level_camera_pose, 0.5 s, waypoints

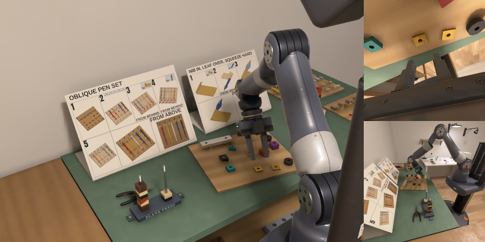R 219 806 1081, 13 85 -51, 97 0 25, 36. Base. Camera 876, -2 52 85, 100 4 0
R555702520513585449597500525036 B500500500

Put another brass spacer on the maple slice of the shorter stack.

R555713520
